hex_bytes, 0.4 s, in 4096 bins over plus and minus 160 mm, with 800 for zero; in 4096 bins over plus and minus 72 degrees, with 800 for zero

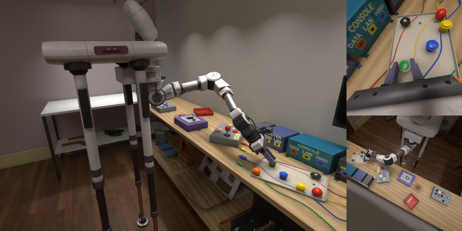R 449 486 791, 61 73 -30, -44 0 -90, 31. Base. Camera 525, -1 31 95, 100 3 0

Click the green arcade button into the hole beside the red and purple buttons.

8D667F59D8428027B8FFF800800800
